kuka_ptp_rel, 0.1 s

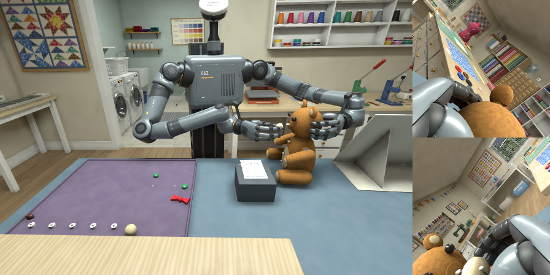R joints 25 35 -55 131 148 46 -25, 456 129 183, 34 94 2, 94 -34 3, 38, tips 16 18 123, 26 72 124, 6 73 124, -14 42 56. L joints 9 65 -4 97 151 -65 10, 502 228 215, -38 -92 -1, -92 38 2, 96, tips 16 20 119, 28 -93 126, 6 -98 126, -17 -92 122. Torso joints 625. Base. Camera 1067 -293 469, -88 21 -42, 24 97 -2

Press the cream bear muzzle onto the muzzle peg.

R: PTP_REL {A1 0.28, A2 -0.13, A3 0.08, A4 0.05, A5 0.41, A6 0.25, A7 -0.26}
R: GRIP(23.3)
L: GRIP(83.8)
L: SET_ring({ring_x 0.0, ring_y 1.0, ring_z 0.4})
